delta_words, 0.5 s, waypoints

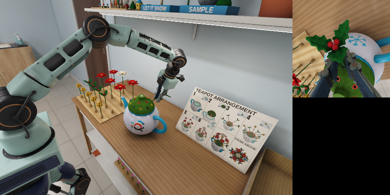R 84 443 700, -24 93 26, 44 35 -83, 16. Base. Camera 666, 2 53 84, 100 -4 0

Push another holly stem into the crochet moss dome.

R right 4 up 14 near 4 open 1 B500500500
